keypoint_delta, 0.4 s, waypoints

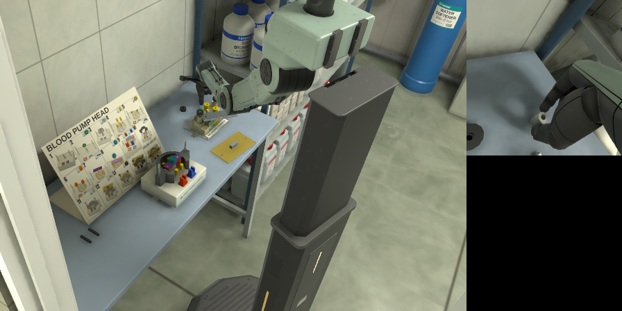R -21 1228 1691, 0 100 0, 7 0 100, 10, tips 19 36 148, 21 78 150, 8 52 90, -14 48 80. Base. Camera 1257, 7 68 73, 100 -10 0

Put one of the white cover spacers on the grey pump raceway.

R500500500501500509499500491t500507500i500494500m500500499r500500500 B500500500
